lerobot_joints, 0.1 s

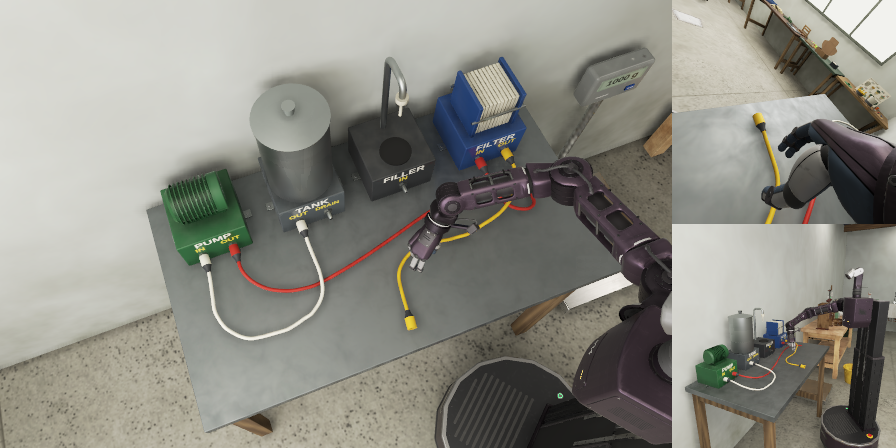R joints 69 42 -88 79 106 -54 -52, 510 -120 117, -8 -3 -100, 20 98 -5, 46, tips 13 10 104, 20 69 105, 5 69 106, -8 33 55, -18 33 50. Torso joints 799. Base. Camera 407 413 1488, 24 -33 -91, -85 -52 -3
{"j1.pos": 68.8, "j2.pos": 41.6, "j3.pos": -87.6, "j4.pos": 79.0, "j5.pos": 106.4, "j6.pos": -54.2, "j7.pos": -51.6, "grip.pos": 57, "thumb_x.pos": 12.7, "thumb_y.pos": 10.1, "thumb_z.pos": 104.3, "index_x.pos": 19.9, "index_y.pos": 68.8, "index_z.pos": 105.4, "middle_x.pos": 5.1, "middle_y.pos": 69.1, "middle_z.pos": 105.5, "ring_x.pos": -8.0, "ring_y.pos": 33.4, "ring_z.pos": 55.0, "little_x.pos": -17.9, "little_y.pos": 32.6, "little_z.pos": 49.7, "t1.pos": 798.7, "forward.pos": 0.0, "left.pos": 0.0, "turn_left.pos": 0.0}

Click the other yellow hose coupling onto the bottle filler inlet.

{"j1.pos": 64.9, "j2.pos": 39.1, "j3.pos": -84.4, "j4.pos": 73.8, "j5.pos": 113.0, "j6.pos": -52.6, "j7.pos": -47.9, "grip.pos": 58, "thumb_x.pos": 12.0, "thumb_y.pos": 9.7, "thumb_z.pos": 104.4, "index_x.pos": 19.9, "index_y.pos": 68.7, "index_z.pos": 105.4, "middle_x.pos": 4.8, "middle_y.pos": 69.3, "middle_z.pos": 105.8, "ring_x.pos": -8.0, "ring_y.pos": 33.4, "ring_z.pos": 55.1, "little_x.pos": -17.4, "little_y.pos": 32.7, "little_z.pos": 48.9, "t1.pos": 798.7, "forward.pos": 0.0, "left.pos": 0.0, "turn_left.pos": 0.0}
